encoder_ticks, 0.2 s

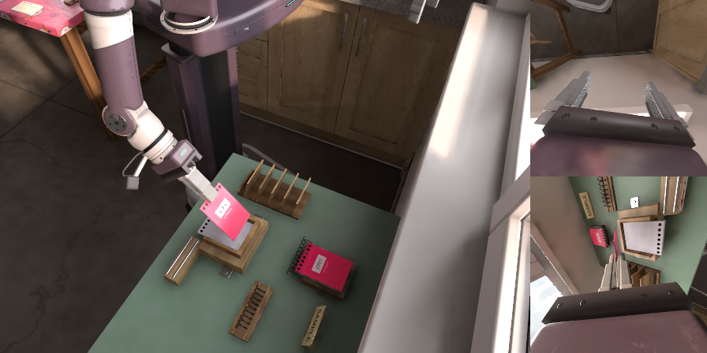R joints 65 17 70 79 86 44 111, 345 -427 155, 68 18 -71, -69 -18 -70, 1. L joints 19 23 12 110 0 35 -19, 408 310 272, 0 0 -100, 0 100 0, 94. Torso joints 818. Base. Camera 723 -688 796, -40 46 -79, 75 66 0
2782,2238,2843,2947,3027,2546,3307,1,2268,2314,2181,3295,2049,2451,1828,94,818,0,0,2048

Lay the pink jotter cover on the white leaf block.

2781,2240,2845,2944,3030,2545,3302,0,2268,2314,2181,3294,2048,2451,1828,94,818,0,0,2048
